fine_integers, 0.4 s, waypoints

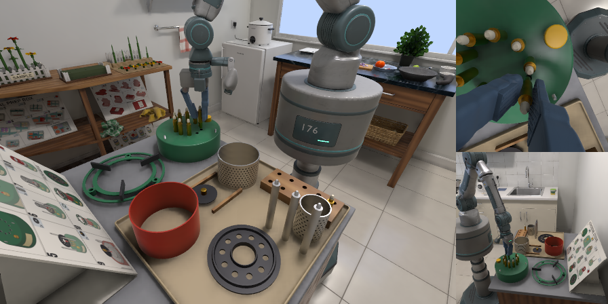R 319 -353 121, 0 0 -100, -45 89 0, 13. Base. Camera 917 19 454, -75 -35 -56, -43 90 2
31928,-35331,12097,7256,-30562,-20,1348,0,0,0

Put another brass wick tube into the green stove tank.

31894,-35254,10178,7263,-30565,-25,757,-2,-6,-2
